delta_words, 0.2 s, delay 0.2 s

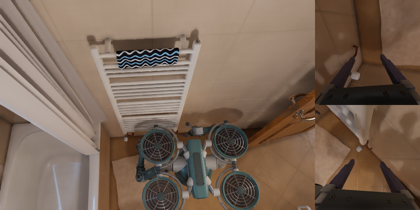R 275 1846 594, -22 93 29, 72 -5 70, 80. L -138 2043 525, -20 93 30, 9 32 -94, 80. Camera 2353, 1 91 41, 100 -1 0

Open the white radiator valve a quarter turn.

R right 0 tipaway 0 L left 29 down 5 away 4 tipaway 25 cw 5 tipright 6 close 13
